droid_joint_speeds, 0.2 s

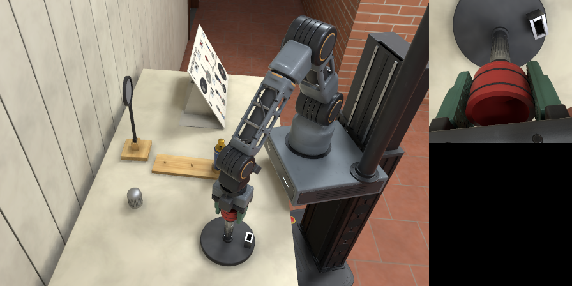R joints -36 26 113 0 42 167, 399 246 972, 0 0 -100, -75 66 0, 54. Torso joints 556. Base. Camera 596 815 1753, -18 -73 -66, -98 21 4

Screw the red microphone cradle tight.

[0.00, 0.00, 0.00, 0.00, 0.00, 0.00, 0.31, 0.000, 0.000, 0.000, 0.00]
